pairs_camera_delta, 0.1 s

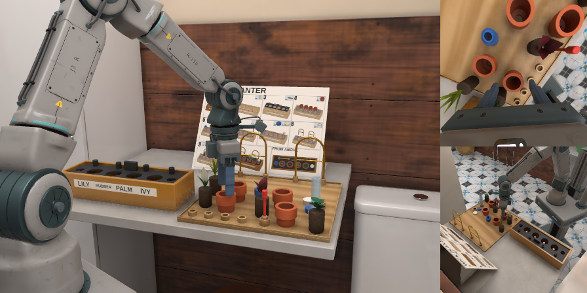R 14 95 1022, 2 97 26, 22 25 -94, 66. Camera 427, -2 -97 -25

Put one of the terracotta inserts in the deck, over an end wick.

position x=+0 y=+4 z=+1
